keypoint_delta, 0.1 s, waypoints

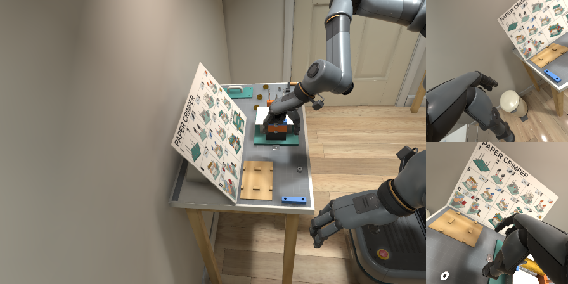R 129 682 732, -2 100 -6, -96 -1 28, 52, tips 16 0 123, 28 93 125, 6 44 75, -13 40 67. L 197 611 332, 0 100 0, 100 0 -9, 96, tips 17 13 122, 29 -106 123, 6 -107 125, -18 -107 121. Base. Camera 1609, -9 69 72, 99 14 0

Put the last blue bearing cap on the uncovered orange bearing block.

R505529429503499497494499500t500499500i500499500m500500500r500500500 L501500501499500497499499500 B499500500
